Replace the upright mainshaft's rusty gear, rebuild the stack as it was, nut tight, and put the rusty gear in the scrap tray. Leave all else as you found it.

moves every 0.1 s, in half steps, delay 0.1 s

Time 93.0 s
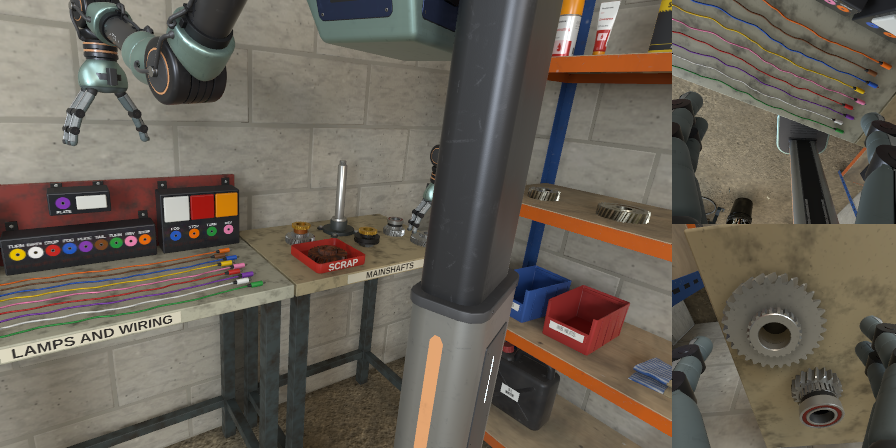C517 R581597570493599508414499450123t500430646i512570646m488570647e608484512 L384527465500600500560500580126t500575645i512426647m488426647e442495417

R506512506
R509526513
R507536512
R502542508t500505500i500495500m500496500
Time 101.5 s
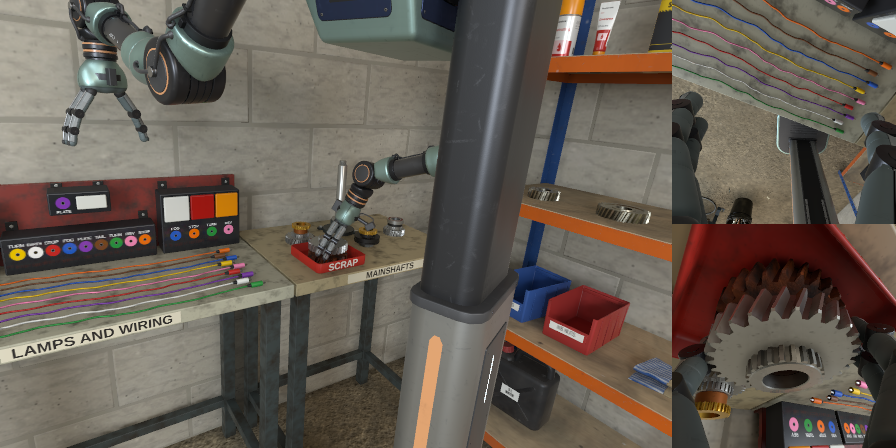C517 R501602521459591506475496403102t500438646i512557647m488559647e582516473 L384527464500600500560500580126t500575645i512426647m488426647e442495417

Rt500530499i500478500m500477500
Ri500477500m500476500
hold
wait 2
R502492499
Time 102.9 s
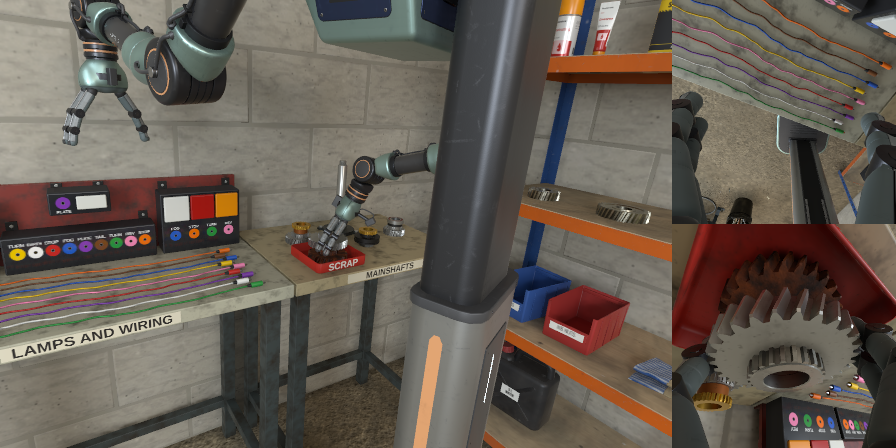C517 R501598521460591506475495403100t500440646i512556647m488558647e584515473 L384527465500600500560500580126t500575645i512426647m488426647e442495417

R503444501502502499500
R503444505502506499500
R505448509501510502500
R503444519501516502500
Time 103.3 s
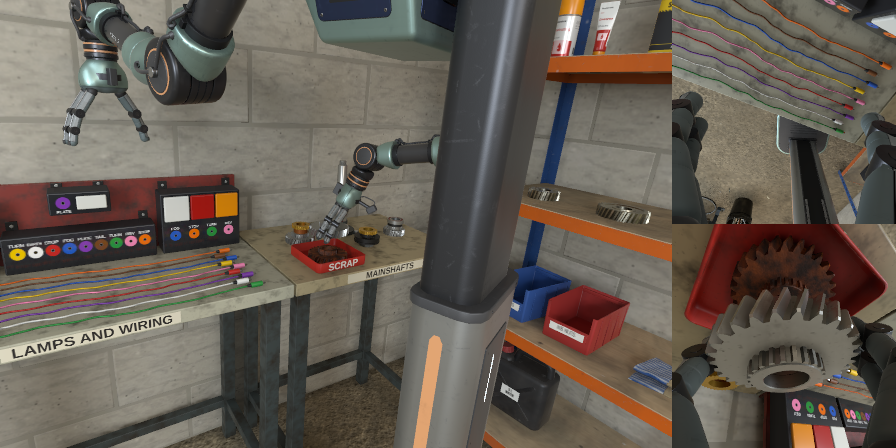C517 R501589522460591508472496404100t500440646i512556647m488558647e587514474 L384527465500600500560500580126t500575645i512426647m488426647e442495417

R504446525500520500500
R504446532501522502500
R504446534501524502500
R504446534500526500500
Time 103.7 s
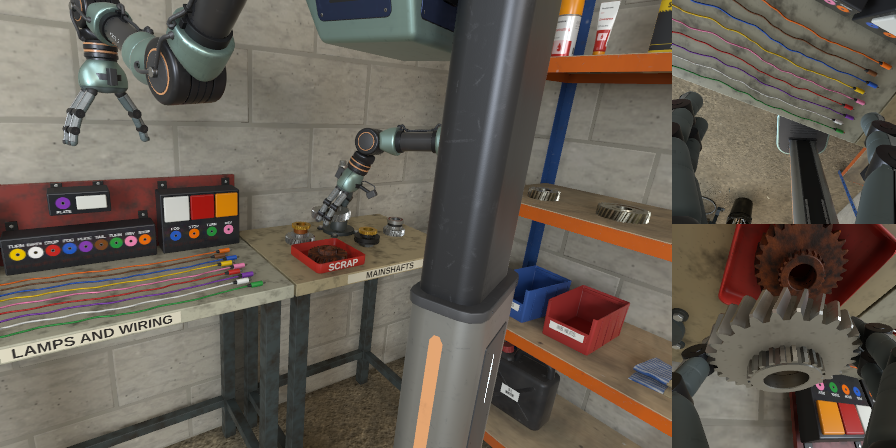C517 R502579529461591514457496410100t500440646i512556647m488558647e591512479 L384527465500600500560500580126t500575645i512426647m488426647e442495417

R505444536500526500500
R505444536503526501500
R505446536503526501500
R505444536500526500500
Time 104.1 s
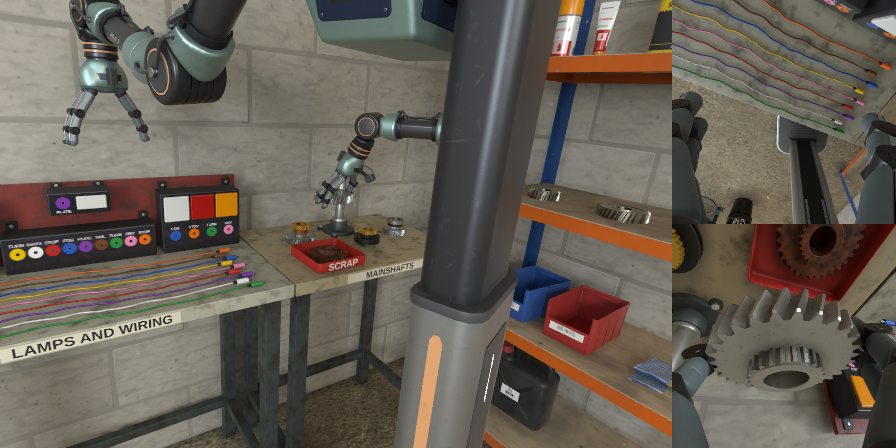C517 R503570538465591521440496420100t500440646i512556647m488558647e594509487 L384527465500600500560500580126t500575645i512426647m488426647e442495417

R506444537500524500500
R506444540501524502500
R506446540500522500500
R505444543502522499500
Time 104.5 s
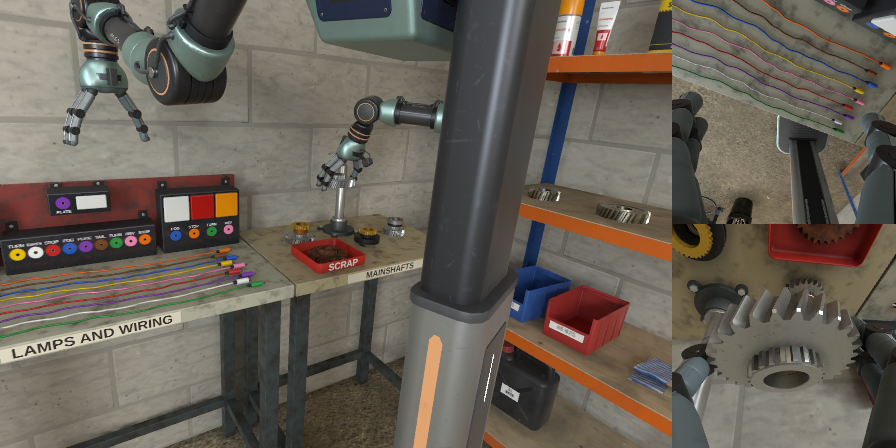C517 R504560547469591527426495432100t500440646i512556647m488558647e595504498 L384527465500600500560500580126t500575645i512426647m488426647e442495417

R506444545502522499500
R507444546503522501500
R507446551503520501500
R510450556500518500500
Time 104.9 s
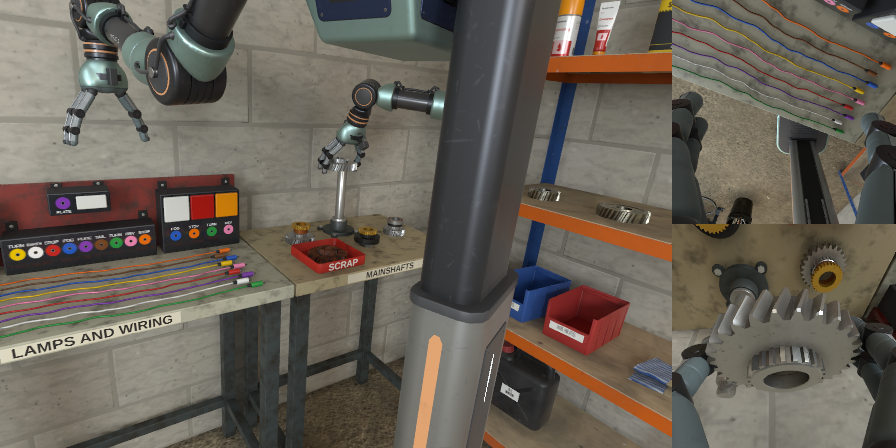C517 R505550559474591532416496445100t500440646i512556647m488558647e594498509 L384527465500600500560500580126t500575645i512426647m488426647e442495417

R510450561500516500500
R509458563502514499500
R509466568503512501500
R510478565503512501500
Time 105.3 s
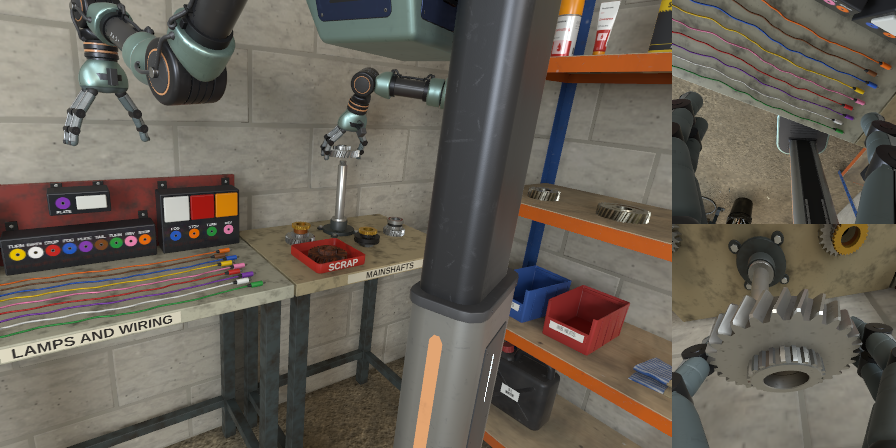C517 R507543573479592534411496455100t500440646i512556647m488558647e593491519 L384527465500600500560500580126t500575645i512426647m488426647e442495417

R510486561502510499500
R507492546502506499500
R504492529
R503492510
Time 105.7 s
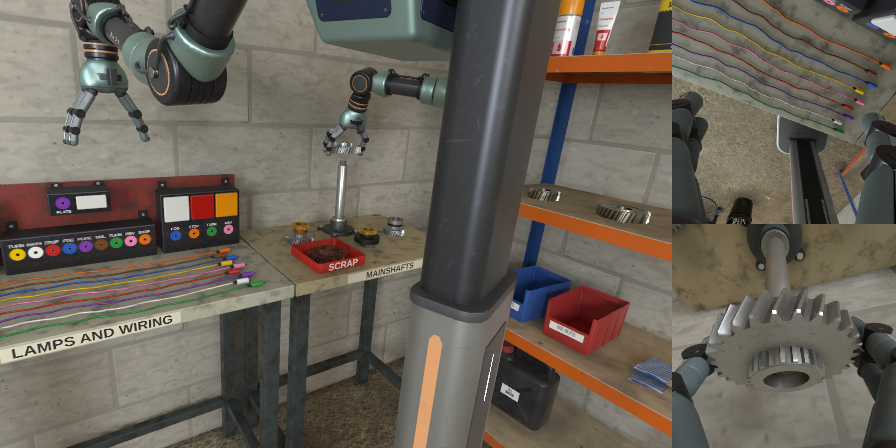C517 R508542586481591536408496461100t500440646i512556647m488558647e588491523 L384527465500600500560500580126t500575645i512426647m488426647e442495417

hold
hold
hold
hold
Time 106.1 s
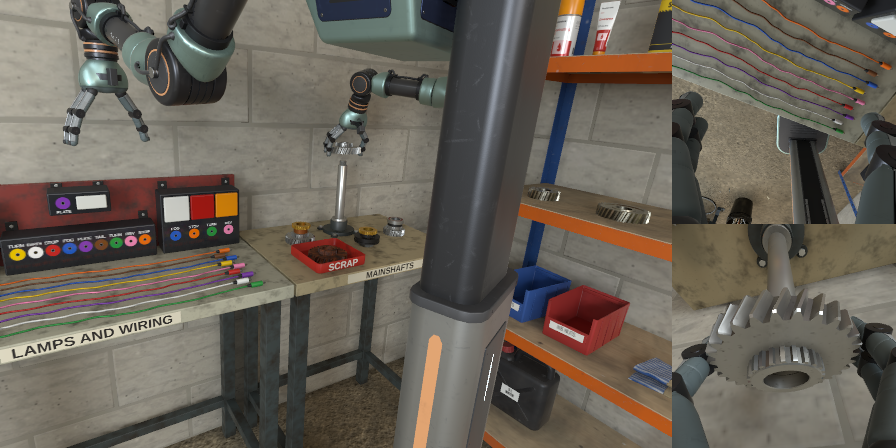C517 R508543588481591536408496461100t500440646i512556647m488558647e587491523 L384527465500600500560500580126t500575645i512426647m488426647e442495416

hold
R501488493
R500486491
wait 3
R502500495501502502500
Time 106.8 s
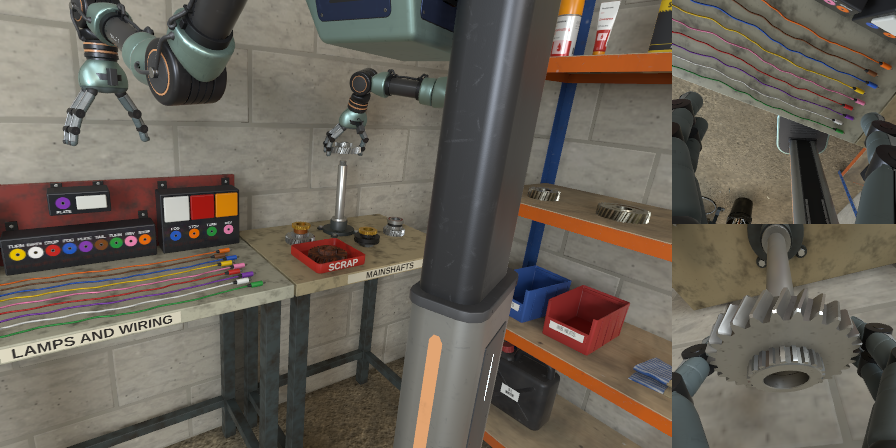C517 R508542587481591536408496461100t500440646i512556647m488558647e587491523 L384527465500600500560500580126t500575645i512426647m488426647e442495417

R503512494
R503518494501500502500
R501516493504498503500
R501518493
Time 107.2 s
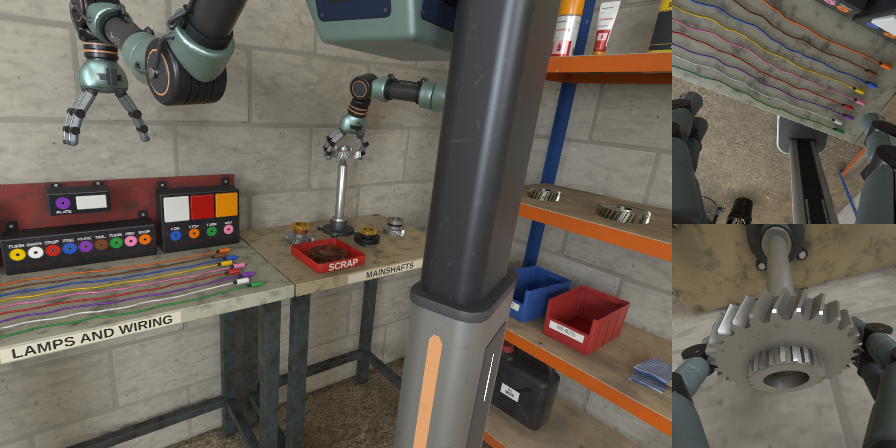C517 R508546587480591536408495462100t500440646i512556647m488558647e587493522 L384527465500600500560500580126t500575645i512426647m488426647e442495417

R501518493
R501520493
R502520495
R502522495
